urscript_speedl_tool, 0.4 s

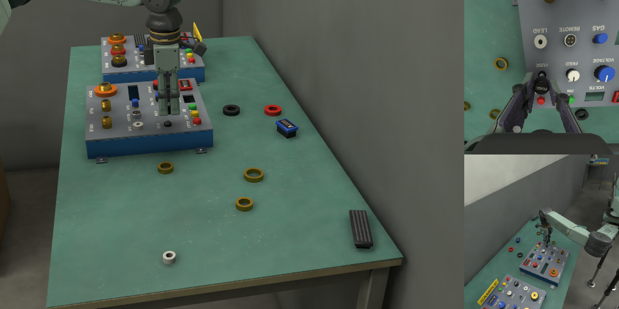R -135 560 1125, 0 100 0, -15 0 99, 25. Base. Camera 664, 0 52 85, 100 -1 0

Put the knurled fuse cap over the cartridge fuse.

speedl(in_tool([0.003, 0.003, 0.032, 0.00, 0.00, -0.39]), a=5)
rq_move(209)
set_base([0.000, 0.000, 0.000])
